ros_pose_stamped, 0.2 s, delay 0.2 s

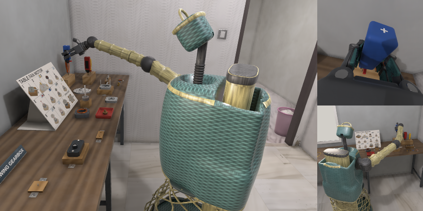R 1175 -357 1055, 80 39 -46, 44 -90 1, 41. Base. Camera -164 948 1397, 36 -85 -38, -91 -41 6
pose: {position: {x: 1.1754, y: -0.3568, z: 1.0546}, orientation: {x: -0.833, y: -0.194, z: -0.505, w: 0.113}}
gripper: {position: 0.0415}
base: {forward: 0.0000, left: 0.0000, turn_left: 0.000}

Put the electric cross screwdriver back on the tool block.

pose: {position: {x: 1.1936, y: -0.3501, z: 1.0396}, orientation: {x: -0.835, y: -0.187, z: -0.506, w: 0.109}}
gripper: {position: 0.0318}
